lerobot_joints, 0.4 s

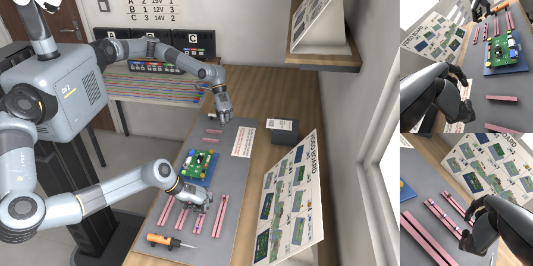R joints 43 62 -75 115 22 -53 72, 542 -134 873, 0 0 -100, 98 21 0, 8, tips 17 29 107, 25 63 109, 6 44 75, -13 40 66. L joints 20 75 -31 105 95 -51 -37, 537 312 914, 0 -1 -100, -55 83 0, 16, tips 17 -23 108, 26 -69 109, 6 -44 75, -13 -40 66. Torso joints 712. Base. Camera 752 -691 1653, -24 75 -61, 96 26 -6
{"right_j1.pos": 42.7, "right_j2.pos": 61.6, "right_j3.pos": -74.8, "right_j4.pos": 115.3, "right_j5.pos": 21.8, "right_j6.pos": -53.3, "right_j7.pos": 72.4, "right_grip.pos": 8, "right_thumb_x.pos": 17.3, "right_thumb_y.pos": 29.3, "right_thumb_z.pos": 107.3, "right_index_x.pos": 25.5, "right_index_y.pos": 63.5, "right_index_z.pos": 108.6, "right_middle_x.pos": 5.6, "right_middle_y.pos": 43.6, "right_middle_z.pos": 74.8, "right_ring_x.pos": -13.1, "right_ring_y.pos": 40.5, "right_ring_z.pos": 66.3, "left_j1.pos": 19.8, "left_j2.pos": 74.6, "left_j3.pos": -31.2, "left_j4.pos": 105.0, "left_j5.pos": 95.4, "left_j6.pos": -50.9, "left_j7.pos": -36.9, "left_grip.pos": 17, "left_thumb_x.pos": 17.2, "left_thumb_y.pos": -23.3, "left_thumb_z.pos": 107.7, "left_index_x.pos": 25.9, "left_index_y.pos": -68.6, "left_index_z.pos": 109.4, "left_middle_x.pos": 5.6, "left_middle_y.pos": -43.8, "left_middle_z.pos": 74.8, "left_ring_x.pos": -13.1, "left_ring_y.pos": -40.2, "left_ring_z.pos": 66.3, "t1.pos": 712.4, "forward.pos": 0.0, "left.pos": 0.0, "turn_left.pos": 0.0}

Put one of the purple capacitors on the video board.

{"right_j1.pos": 40.3, "right_j2.pos": 65.2, "right_j3.pos": -75.1, "right_j4.pos": 110.2, "right_j5.pos": 23.3, "right_j6.pos": -42.2, "right_j7.pos": 66.4, "right_grip.pos": 8, "right_thumb_x.pos": 17.4, "right_thumb_y.pos": 29.0, "right_thumb_z.pos": 107.3, "right_index_x.pos": 25.6, "right_index_y.pos": 63.4, "right_index_z.pos": 108.7, "right_middle_x.pos": 5.6, "right_middle_y.pos": 43.7, "right_middle_z.pos": 74.2, "right_ring_x.pos": -13.3, "right_ring_y.pos": 41.1, "right_ring_z.pos": 66.2, "left_j1.pos": 19.8, "left_j2.pos": 74.5, "left_j3.pos": -31.2, "left_j4.pos": 104.9, "left_j5.pos": 95.3, "left_j6.pos": -50.9, "left_j7.pos": -37.0, "left_grip.pos": 17, "left_thumb_x.pos": 17.2, "left_thumb_y.pos": -24.0, "left_thumb_z.pos": 107.2, "left_index_x.pos": 26.3, "left_index_y.pos": -68.9, "left_index_z.pos": 109.3, "left_middle_x.pos": 5.6, "left_middle_y.pos": -43.9, "left_middle_z.pos": 74.1, "left_ring_x.pos": -13.3, "left_ring_y.pos": -39.9, "left_ring_z.pos": 66.2, "t1.pos": 712.7, "forward.pos": 0.0, "left.pos": 0.0, "turn_left.pos": 0.0}
